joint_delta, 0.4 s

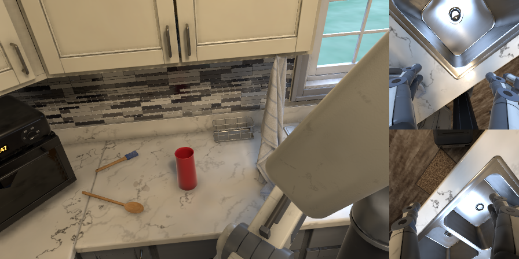R joints -14 104 231 0 -104 -76, 664 -13 171, 0 0 -100, 0 100 0, 126, tips 0 -75 146, 12 74 147, -12 74 147. L joints 0 104 223 0 -104 90, 677 174 179, 1 0 -100, 1 -100 0, 122, tips 0 70 146, 12 -69 147, -12 -69 147. Torso joints 664. Camera -279 15 870, 59 57 -57, 65 -75 -7

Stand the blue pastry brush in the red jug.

L531514418483518488478t500488500i500509499m500509499
